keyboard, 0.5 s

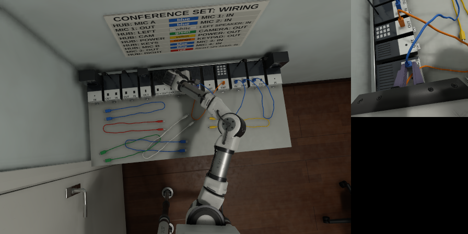R 106 1257 339, 58 81 9, 10 4 -99, 15. Base. Camera 1319, 0 99 13, 100 0 0

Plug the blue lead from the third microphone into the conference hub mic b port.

> f13 x15
